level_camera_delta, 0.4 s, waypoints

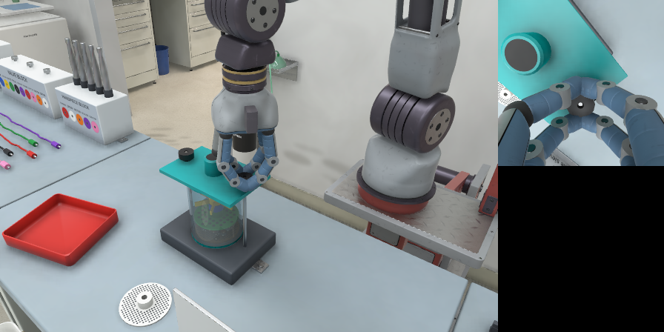R -6 332 496, 0 100 0, 98 0 20, 0, tips 20 -3 145, 18 4 145, -18 3 144, -18 -2 144. Base. Camera 511, 0 53 85, 100 0 0

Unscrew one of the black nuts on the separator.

R500499500500518500520t498486502i500516503m500514504r500483503 B500500500
